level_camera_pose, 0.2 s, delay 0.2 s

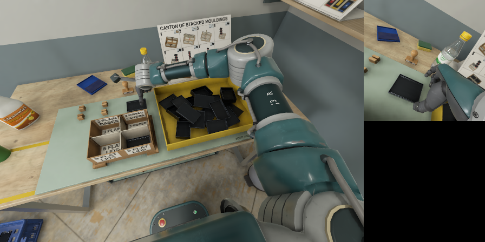R -201 501 490, -21 98 -4, -20 0 98, 53, tips 15 1 124, 15 93 125, 6 44 74, -10 40 66, -21 39 60. Base. Camera 575, 0 83 56, 100 0 0
R450625373479598496480500598053t500500500i500500500m500500500r500500500l500500500 B500500500

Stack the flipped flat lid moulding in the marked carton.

R446622372490600498531505595043t500507500i500493500m500500501r499500500l500499500
